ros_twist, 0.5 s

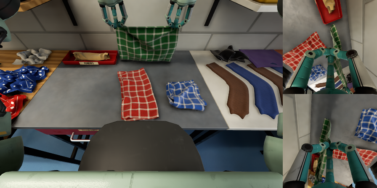R 623 -148 1030, 27 0 -96, -92 28 -26, 2, tips 0 -10 143, 6 4 142, -9 4 142. L 627 109 1028, 27 -1 -96, 95 19 26, 0, tips 0 8 142, 5 -2 141, -10 -3 142. Base. Head 0 52. Camera 102 0 1204, 62 0 -79, 0 -100 0

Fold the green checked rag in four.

right_twist: {linear: {x: -0.020, y: 0.015, z: 0.108}, angular: {x: 0.00, y: -0.14, z: 0.00}}
right_gripper: {position: 0.017}
right_thumb: {thumb_x: 0.000, thumb_y: 0.000, thumb_z: 0.000}
right_index: {index_x: 0.000, index_y: 0.000, index_z: 0.000}
right_middle: {middle_x: 0.000, middle_y: 0.000, middle_z: 0.000}
left_twist: {linear: {x: -0.021, y: 0.017, z: 0.110}, angular: {x: 0.01, y: -0.14, z: 0.00}}
left_gripper: {position: 0.017}
left_thumb: {thumb_x: 0.000, thumb_y: 0.000, thumb_z: 0.000}
left_index: {index_x: 0.000, index_y: 0.000, index_z: 0.000}
left_middle: {middle_x: 0.000, middle_y: 0.000, middle_z: 0.000}
cmd_vel: {linear: {x: 0.000, y: 0.000}, angular: {z: 0.000}}
head: {pan: 0.00, tilt: 0.00}
